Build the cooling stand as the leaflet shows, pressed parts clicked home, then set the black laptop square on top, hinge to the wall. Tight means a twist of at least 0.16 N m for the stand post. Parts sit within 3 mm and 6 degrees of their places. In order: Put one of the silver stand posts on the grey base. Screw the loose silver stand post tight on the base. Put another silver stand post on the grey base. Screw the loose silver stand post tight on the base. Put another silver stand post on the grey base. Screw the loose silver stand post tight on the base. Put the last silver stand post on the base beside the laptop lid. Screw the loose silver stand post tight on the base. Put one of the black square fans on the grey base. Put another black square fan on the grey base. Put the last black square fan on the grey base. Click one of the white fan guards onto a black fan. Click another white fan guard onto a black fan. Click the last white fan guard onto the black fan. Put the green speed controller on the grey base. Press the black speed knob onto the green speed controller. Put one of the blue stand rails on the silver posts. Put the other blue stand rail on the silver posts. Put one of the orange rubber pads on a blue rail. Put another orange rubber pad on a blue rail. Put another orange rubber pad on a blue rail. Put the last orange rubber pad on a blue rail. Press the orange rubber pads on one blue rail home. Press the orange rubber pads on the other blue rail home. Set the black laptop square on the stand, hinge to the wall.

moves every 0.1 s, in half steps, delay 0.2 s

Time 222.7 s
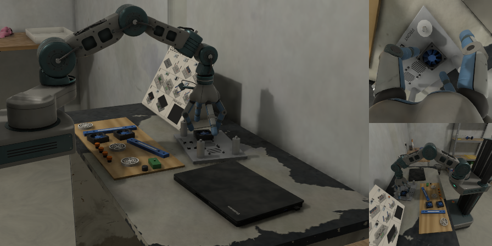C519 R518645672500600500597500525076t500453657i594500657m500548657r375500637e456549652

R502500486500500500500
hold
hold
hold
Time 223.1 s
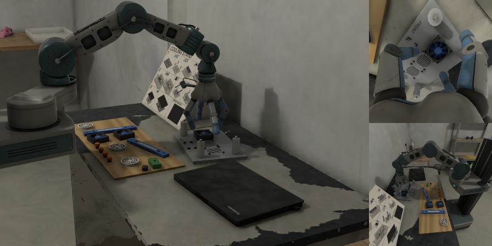C519 R519644668500600500597500525076t500453657i594500657m500548657r375500637e456548650

R498478499i530500481r501500501
R489458501500498500500i524500486
R451456509500494500500i524500484
R408468517500490500500i511500491
R381482523500486500500
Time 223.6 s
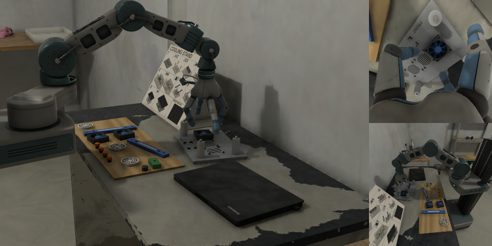C519 R517639668500600500597499526076t500453657i616500645m500548657r376500638e451543650

R373492522500486500500e398458509
R373500522499486502500i501500499
R373500522497486501500
R373500522497484501500
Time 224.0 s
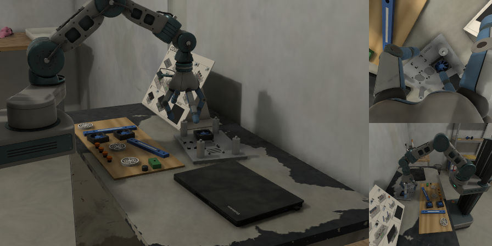C519 R493635673501600501594499535076t500453657i624500638m500548657r376500638e431533651

R373500522499484502500
R376500521499486502500
R382500521499488502500
R400500518499488502500
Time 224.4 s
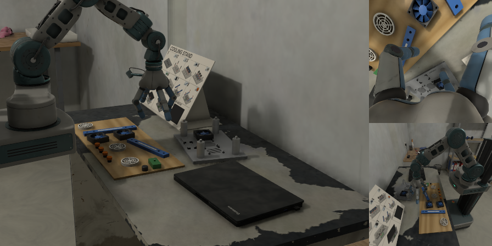C519 R466636678501600501589499545076t500453657i624500638m500548657r376500638e412526652

R420500514500490500500
R446500510500494500500
R467500506499496502500
R484500503
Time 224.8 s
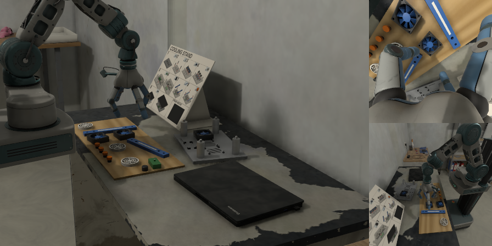C519 R446636681501600501586499552076t500453657i624500638m500548657r376500638e400522651

hold
hold
hold
hold
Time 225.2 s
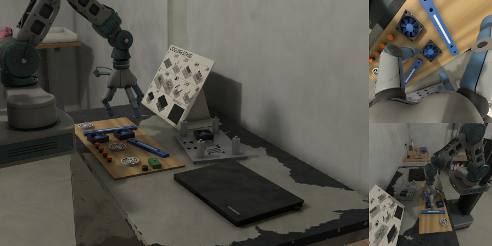C519 R443636682500600501585499553076t500453657i624500638m500548657r376500638e399522651

R500514500
R500530500
R500552500
R499568502500498500500e529536522
R499570502
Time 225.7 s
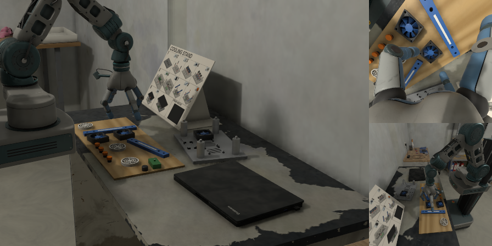C519 R443640682500600500585500553076t500453657i624500638m500548657r376500638e402524653

R500562500
R503544499
R501526498
R500510500
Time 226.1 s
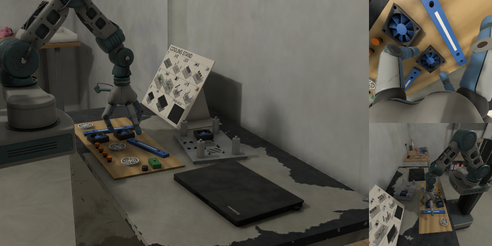C519 R443654682500600500585500553076t500453657i624500638m500548657r376500638e408531657

hold
hold
R500500500
hold
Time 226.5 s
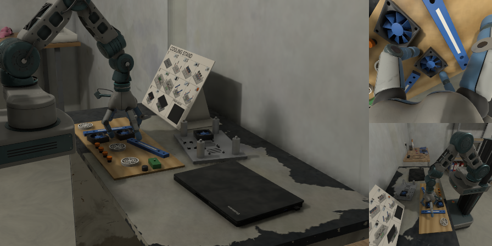C519 R443656682500600500585500553076t500453657i624500638m500548657r376500638e409532658

Rt500510500m500489500
hold
hold
Rt500503500
Rt500503500m500497500
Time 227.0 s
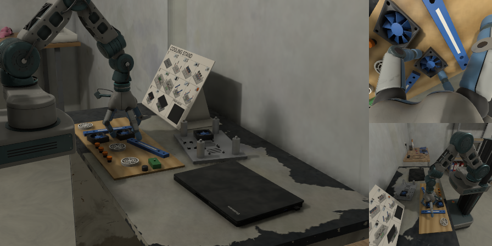C519 R443656682500600500584500553058t500462657i624500638m500539658r376500638e409532658

Rt500504500m500495500
Rt500505500m500494499
Rt500505500m500493499
Rt500505499m500492498
Rt500505498m500491497
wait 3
R500476500
R507454498500502500500
R546444488500506500500
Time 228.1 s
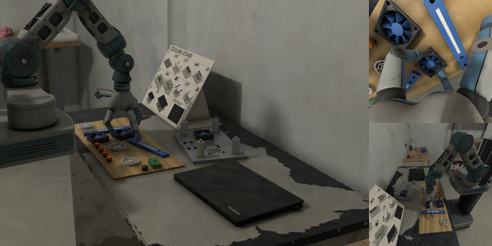C519 R443654682500600500585500553056t500463658i624500638m500538658r376500638e408531657

R590452475497510501500
R622472466499512502500
R632490463500514500500
R632500461500516500500e585536490
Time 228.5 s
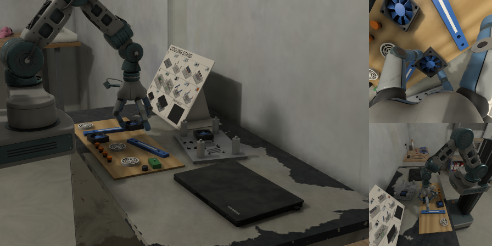C519 R459645678500600500588500548056t500463658i624500638m500538658r376500638e414529654

R634500463500516500500
R632500461500516500500
R634500461501514498500
R632500463501514498500
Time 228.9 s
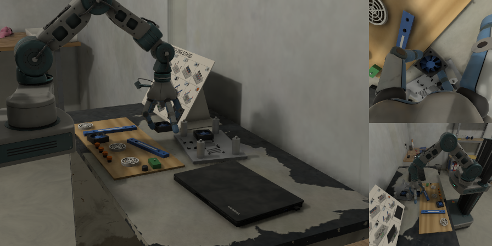C519 R487645670499600500592501538056t500463658i624500638m500538658r376500638e433536651

R625500465501514498500
R607500469501512498500
R586500475501510498500
R557498485501506498500
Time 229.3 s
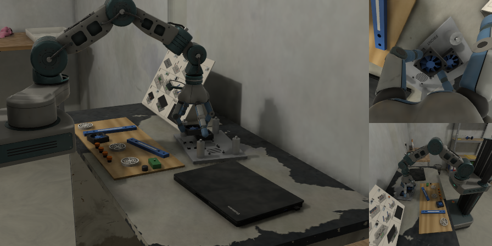C519 R512645662499600500596501529056t500463658i624500638m500538658r376500638e452544648

R535500490501504498500
R516500497
hold
hold
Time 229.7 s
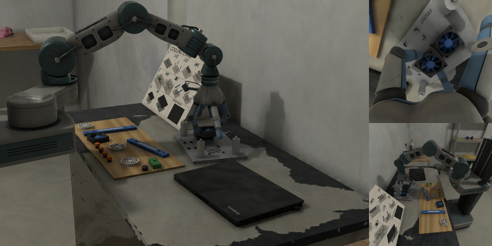C519 R521645660500600500597500526056t500463658i624500638m500538658r376500638e458548646

hold
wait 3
R500502500
R500506500
R499510502
